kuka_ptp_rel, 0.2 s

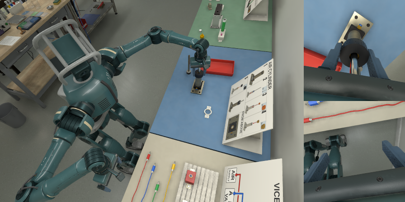R joints 154 87 -129 125 -73 109 -140, 304 -373 1045, 0 0 -100, 0 -100 0, 110. L joints 102 44 -98 68 -82 94 -53, 565 332 990, 0 0 -100, -97 -25 0, 51. Torso joints 356. Base. Camera 630 -493 1844, -28 53 -80, 95 29 -14

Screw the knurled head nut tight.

L: PTP_REL {A1 -0.72, A2 0.08, A3 1.29, A4 0.05, A5 -0.76, A6 0.59, A7 -23.91}
L: GRIP(41.4)
